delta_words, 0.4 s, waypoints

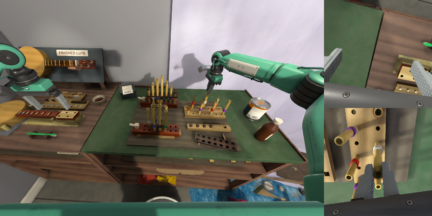R 312 423 602, 0 100 1, -13 -1 99, 14. L -468 323 340, 0 100 0, -100 0 -1, 110. Base. Camera 1523, 0 70 72, 100 0 0

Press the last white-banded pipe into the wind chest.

R left 84 up 54 near 54 ccw 7 close 14 L left 1 tipaway 0 B500500500
